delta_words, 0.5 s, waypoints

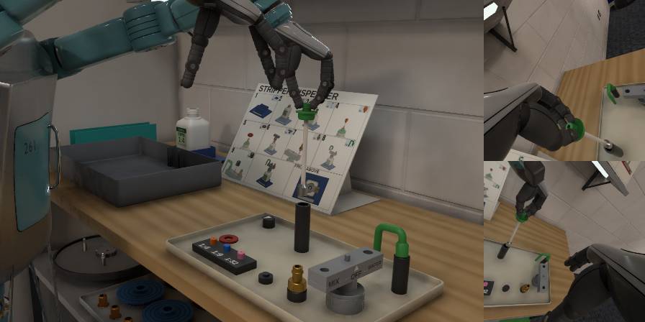R -13 47 664, 0 100 0, 100 0 9, 96, tips 15 -12 123, 21 106 124, 4 106 125. L 114 98 859, 0 100 0, -100 0 10, 8, tips 16 -34 124, 24 -58 125, 7 -56 126. Base. Camera 381, 0 23 97, 100 -1 0

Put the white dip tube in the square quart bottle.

R right 0 L left 23 up 5 away 48 ccw 3 close 8t500495499i500502500m499503498 B500500500
